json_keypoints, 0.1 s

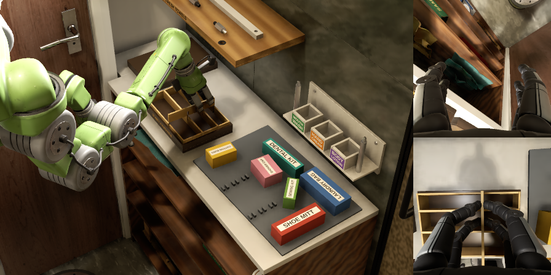R 610 111 870, 32 1 -95, 5 -100 0, 0, tips 18 -7 146, 18 8 146, -18 8 146, -18 -7 146. L 349 205 771, 37 1 -93, -70 66 -27, 126, tips 18 74 147, 18 -74 147, -18 -74 147, -18 74 147. Base. Camera -105 -1255 2152, 35 65 -68, 88 -48 -1
{"right": {"points": [572.1, 109.2, 984.2, 609.8, 120.8, 870.4, 610.9, 100.8, 870.5], "thumb": [18.4, -6.6, 146.1], "index": [18.4, 8.3, 146.1], "middle": [-18.4, 7.9, 146.0], "ring": [-18.4, -7.2, 145.8]}, "left": {"points": [304.9, 203.9, 882.2, 297.7, 253.2, 750.8, 400.6, 157.2, 790.4], "thumb": [18.4, 74.0, 146.6], "index": [18.4, -74.1, 146.5], "middle": [-18.4, -74.1, 146.5], "ring": [-18.4, 74.1, 146.5]}, "base": [0.0, 0.0, 0.000]}

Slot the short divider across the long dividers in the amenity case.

{"right": {"points": [571.4, 108.4, 978.3, 609.1, 120.2, 864.6, 610.2, 99.8, 864.6], "thumb": [18.4, 10.4, 136.8], "index": [18.4, -16.8, 131.7], "middle": [-18.4, -16.3, 132.5], "ring": [-18.4, 16.8, 132.5]}, "left": {"points": [305.0, 203.7, 882.1, 297.9, 253.2, 750.8, 400.7, 157.2, 790.3]}, "base": [0.0, 0.1, 0.000]}
